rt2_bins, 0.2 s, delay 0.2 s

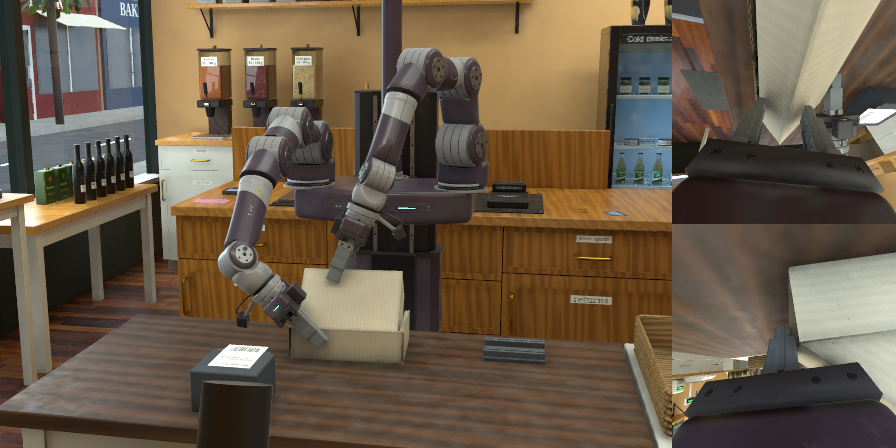R 552 -46 48, -10 70 -71, -99 -15 -1, 0. L 428 -37 148, 21 -35 -91, 98 4 21, 51. Base. Camera 2123 349 593, -96 -22 -19, -22 98 -1

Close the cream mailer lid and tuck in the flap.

0 128 128 128 128 128 128 255 126 128 117 128 122 127 119 128 128 128
